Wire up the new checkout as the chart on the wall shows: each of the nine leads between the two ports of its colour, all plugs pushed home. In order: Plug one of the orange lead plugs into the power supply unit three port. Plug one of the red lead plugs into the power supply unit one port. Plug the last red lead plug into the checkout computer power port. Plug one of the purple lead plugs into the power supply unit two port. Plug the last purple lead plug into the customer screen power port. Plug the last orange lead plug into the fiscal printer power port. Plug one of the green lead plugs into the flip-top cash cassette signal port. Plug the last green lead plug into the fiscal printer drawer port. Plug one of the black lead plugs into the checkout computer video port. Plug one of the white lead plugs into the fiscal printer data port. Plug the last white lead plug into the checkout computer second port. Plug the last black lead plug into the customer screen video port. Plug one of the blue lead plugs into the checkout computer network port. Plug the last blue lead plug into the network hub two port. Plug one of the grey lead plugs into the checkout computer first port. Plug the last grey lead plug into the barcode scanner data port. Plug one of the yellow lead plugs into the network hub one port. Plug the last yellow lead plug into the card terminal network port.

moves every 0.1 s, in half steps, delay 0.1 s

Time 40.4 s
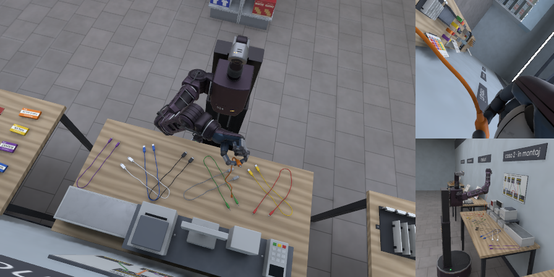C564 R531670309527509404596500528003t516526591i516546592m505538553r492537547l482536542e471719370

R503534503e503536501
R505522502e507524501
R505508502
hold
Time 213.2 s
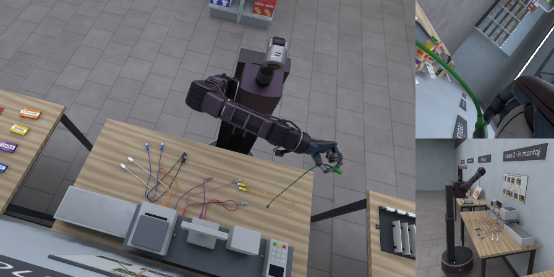C564 R601666305550509414586500550002t516528591i516547592m506538553r492536547l482535542e503664364

hold
hold
hold
R503498503
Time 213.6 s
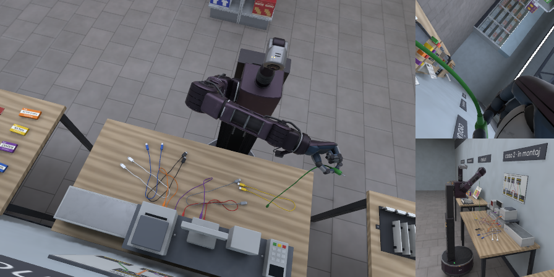C564 R601666305550509414586500550002t516528591i516547592m506538553r492536547l482535542e503664364

hold
R503498501
hold
hold
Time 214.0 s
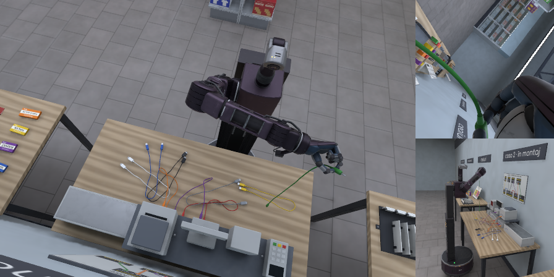C564 R601666305550509414586500550002t516528591i516547592m506538553r492536547l482535542e503664364

hold
B502495500
B505484500
B509471501
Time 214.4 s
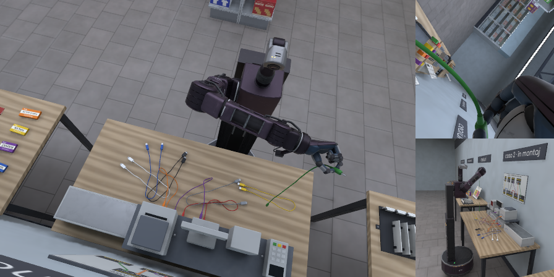C564 R601666304550509414586501550002t516528591i516547592m506538553r492536547l482535542e500664364

B512459501
B515450501
B516445501
B517445501
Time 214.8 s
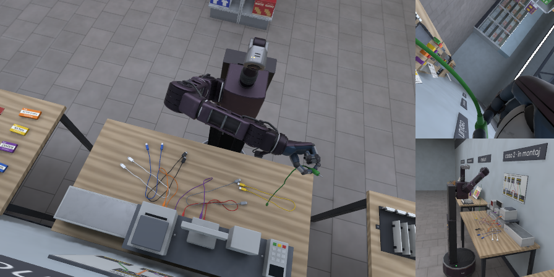C564 R574666303551509414586500551002t516528591i516547592m506538553r492536547l482535542e479664362

B516448501
B514454501
B511464501
Rt502523484 B508475501
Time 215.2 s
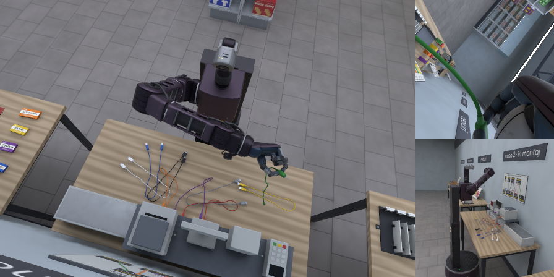C564 R556666302551509414586500551002t516528591i516547592m506538553r492536547l482535542e459664361

B504487500
hold
hold
hold
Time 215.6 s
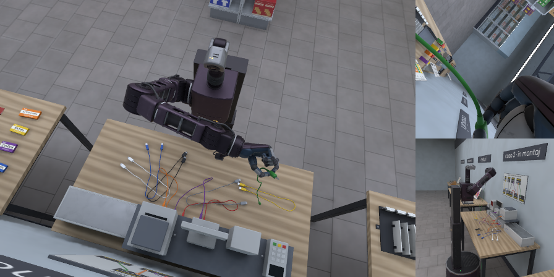C564 R555666302551509414586500551002t516528591i516547592m506538553r492536547l482535542e456664360

hold
hold
hold
hold
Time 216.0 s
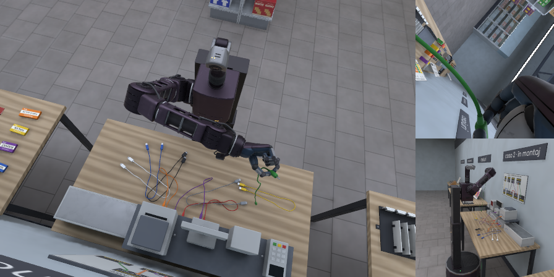C564 R554666302551509414586500551002t516528591i516547592m506538553r492536547l482535542e456664360

hold
hold
hold
hold
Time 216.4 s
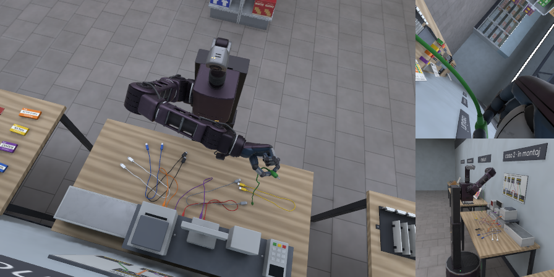C564 R554666302551509414586500551002t516528591i516547592m506538553r492536547l482535542e456664360

hold
hold
hold
Re497508493
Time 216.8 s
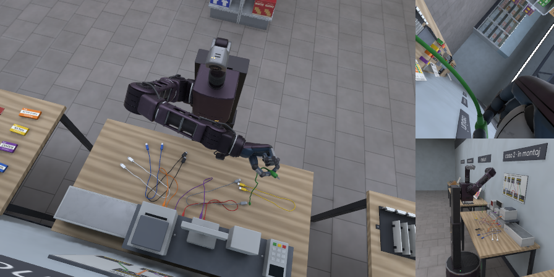C564 R554666302551509414586500551002t516528591i516547592m506538553r492536547l482535542e456664360

hold
Re494514487
hold
Re494518485
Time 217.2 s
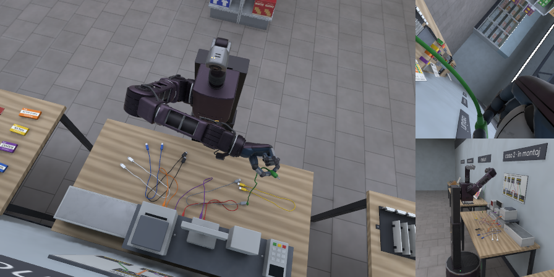C564 R554666302551509414586500551002t516528591i516547592m506538553r492536547l482535542e455666359

Re495522483
Re494526481
Re495530478
Re495538469
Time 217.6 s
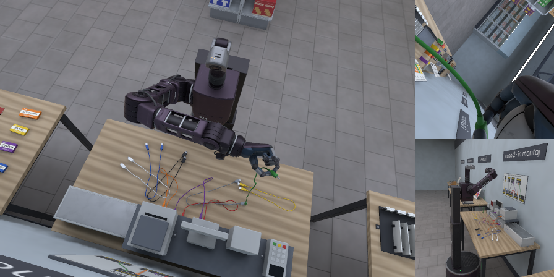C564 R554666302551509414586500551002t516528591i516547592m506538553r492536547l482535542e454671355

Re497550462
Re502564455
Rt501523484e510576452
Re520582450
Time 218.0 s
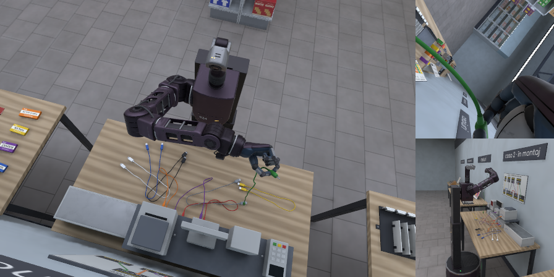C564 R554666302551509414586500551002t516528591i516547592m506538553r492536547l482535542e454683347

Re531586452
Re544588455
R503500503e557586460
R482500510500504500500e527564477
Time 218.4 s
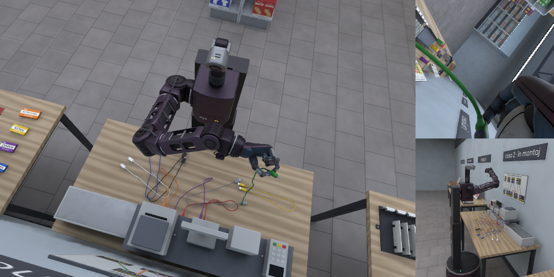C564 R554666302551509414586500551002t514528591i516547592m506538553r492536547l482535542e462700338

R453500518500508500500
R417498529500514500500
R391500536500518500500
R379502542500522500500
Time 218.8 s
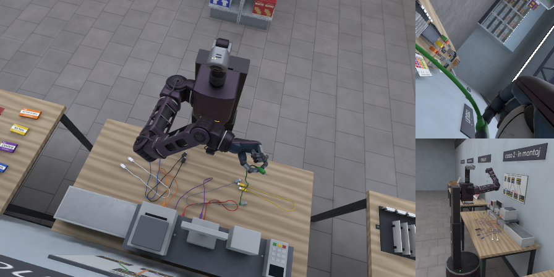C564 R540666306543509410590500544002t514528591i516547592m506538553r492536547l482535542e453705339

R377502542501524502500
R379502542503526501500
R380502541503526501500
R380502539503526501500
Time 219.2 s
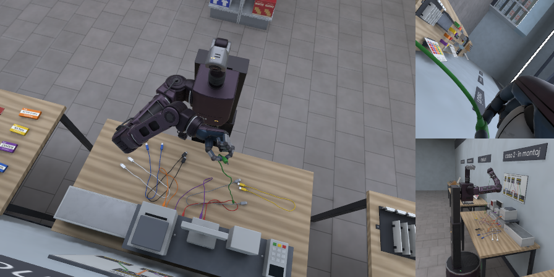C564 R514667313527509404596499527002t514528591i516547592m506538553r492536547l482535542e434707349

R380502539503526501500
R378502540501528502500
R379502542503528501500e421506591
R379502542503528501500
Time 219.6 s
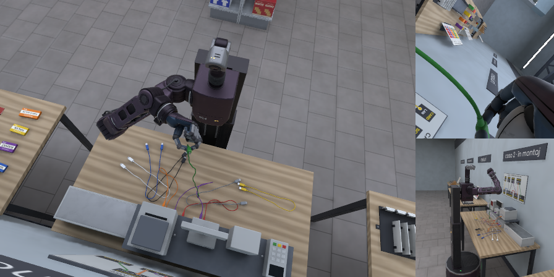C564 R488667321509510401600500509002t514528591i516547592m506538553r492536547l482535542e417709364

R378500540503526501500
R379500537503526501500
R379500537503528501500
R379502537503528501500
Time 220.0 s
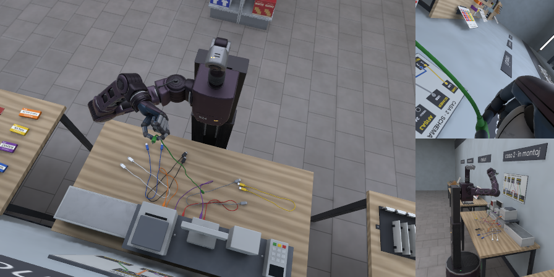C564 R462668328491511401600500491002t514528591i516547592m506538553r492536547l482535542e406713384

R377502538501528502500
R377502538500528500500
R379500537502528499500
R386500534502526499500
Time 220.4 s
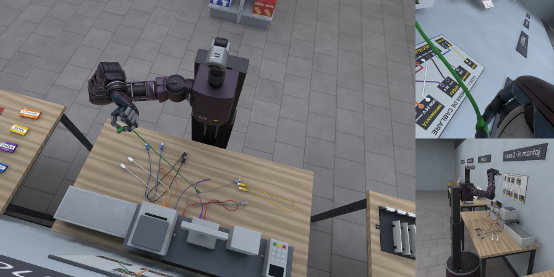C564 R437668336472512405596500472002t513528591i516548592m506538553r492536547l482535542e401716406

R400500530503522501500
R407500527501522502500
R401500528501524502500
R384504528502526499500
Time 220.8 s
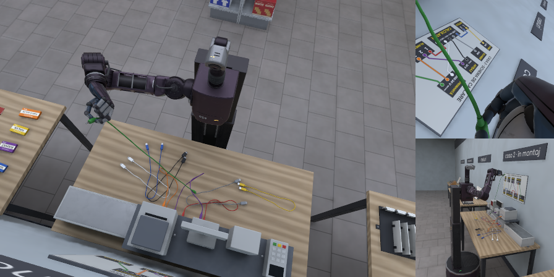C564 R416668343458512410591500458002t513528591i516548592m506538553r492536547l482535542e401719417

R376504530504528498500
R375504534503530497500e501516497
R377504538502530499500e502502519
R376506536502528499500e501498523
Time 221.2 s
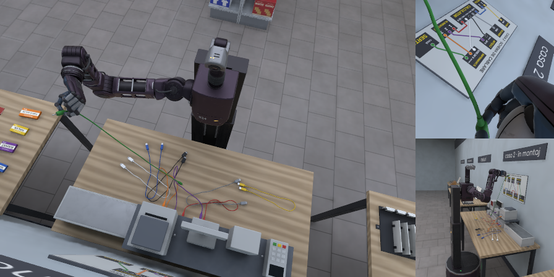C564 R390669350443513419582500442002t513528591i516547592m506538553r492536547l482535542e401723416

R378514535502524499500e502500521
R388528533502520499500e503510516
R425550528502514499500e505534517
R466568523502510499500e509560516
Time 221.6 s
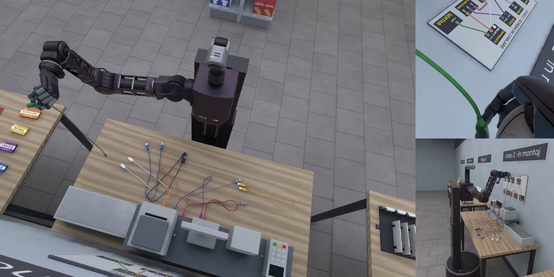C564 R368674357433514427574500432002t513528591i516547592m506538553r492536547l482535542e401725420

R495578524e514574518
R520586537500504500500t505523484e523586534
R541596554e538600553
R558598569e551600567
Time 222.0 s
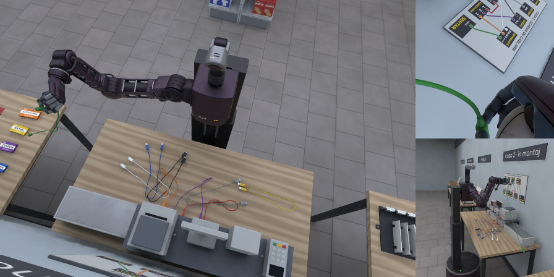C564 R370691364431513429572500430002t514528591i516547592m506538553r492536547l482535542e406742426

R566594578e562594573
R571588578e573586573
R570588576502500499500e582582569
R571590574e597578567
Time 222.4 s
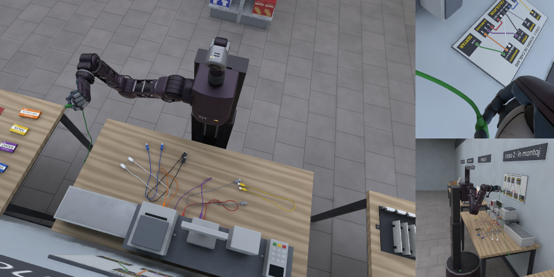C564 R383709380430513430571500430002t514528591i516547592m506538553r492536547l482535542e420760441

R572592571501498497500e608574562
R574594560501494497500e623564562
R577600543501488497500e637548569
R581604515502482499500e640528568
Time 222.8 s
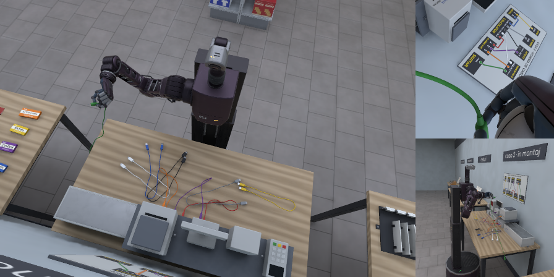C564 R398728393432514428573500431002t515528591i516547592m506538553r492536547l482535542e444773454

R584604492499476498500e631510561
R581600470499472498500e605492551
R576598454499468498500e574478546
R574596444499464498500e545478533
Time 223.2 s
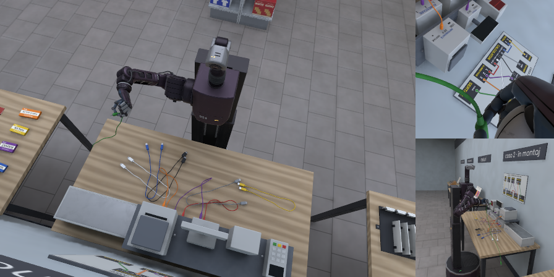C564 R414748389445514417584501445002t515528591i516547592m506538553r492536547l482535542e467773465

R570592446499464498500e524484520
R549562462501476497500
R524528481502488499500
R508506492
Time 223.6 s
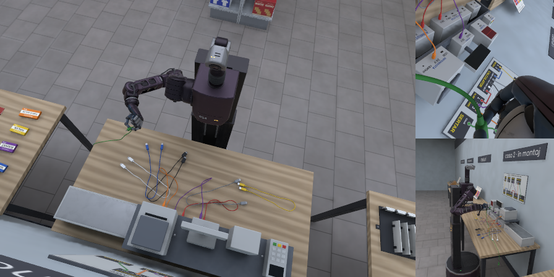C564 R424761382460514409591500459002t515528591i516547592m506538553r492536547l482535542e470771467

hold
hold
hold
hold
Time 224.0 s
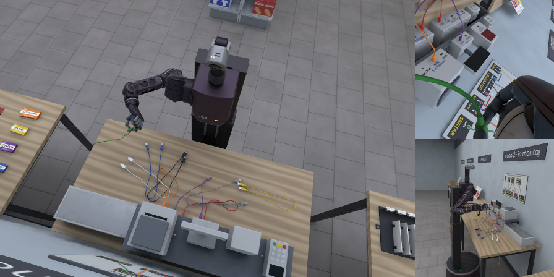C564 R424761382460514409592500460002t515528591i516547592m506538553r492536547l482535542e470771467

R501500493
R500500491
hold
hold
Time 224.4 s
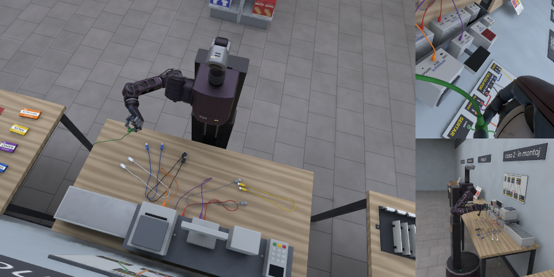C564 R424761381461514409592500460002t515528591i516547592m506538553r492536547l482535542e469771467

hold
R506506493
R523538473504490498500e493496503
R541574448507480497500e483500496
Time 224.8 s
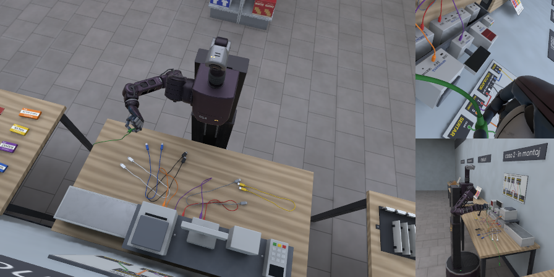C564 R425764379462514408593500462002t515528591i516547592m506538553r492536547l482535542e469771467

R545598433513478494500e472512481
R539602424517482495500
R527602421525488493500
R516600417532494493500
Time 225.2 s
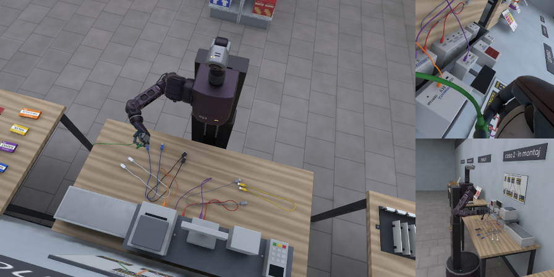C564 R433784365475525407597500474002t515528591i516547592m506538553r492536547l482535542e463775461

R510600417534498492500
R507600416535500491500e445528432
R505600415535500491500e448530420
R503598416535500491500e451530412
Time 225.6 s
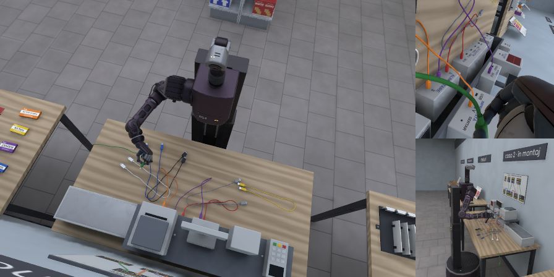C564 R434805349478547414597500475002t516528591i516547592m506538553r492536547l482535542e452781448

R500600415534500492500
R498600414530502494500
R496598415524502494500
R494592420520500496500
